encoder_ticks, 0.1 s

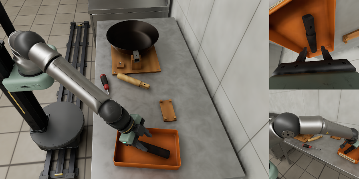R joints 60 56 23 64 2 32 -25, 605 -536 67, 56 -16 -81, 44 89 13, 50. Torso joints 441. Base. Camera 519 -884 801, 7 65 -76, 99 -10 0
2735,2686,2311,2776,2072,2412,1764,50,441,0,0,2048

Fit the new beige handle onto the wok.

2722,2598,2298,2888,2078,2371,1801,50,441,0,0,2048
